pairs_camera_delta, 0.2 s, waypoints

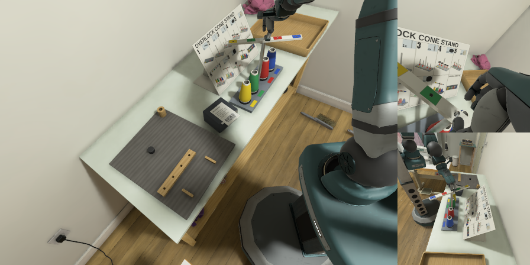R 275 -404 880, 0 52 85, 2 -85 52, 21, tips 17 21 107, 17 72 108, 6 43 74. Base. Camera 1636, -11 -54 -83

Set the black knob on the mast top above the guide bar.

position x=+0 y=-1 z=-1 rotation rx=-0.1 ry=-0.1 rz=+0.0 grip=+12 thumb thumb_x=+1 thumb_y=-11 thumb_z=+12 index index_x=+0 index_y=+15 index_z=+14 middle middle_x=-1 middle_y=+5 middle_z=+22 | base forward=+0 left=+0 turn_left=+0.0
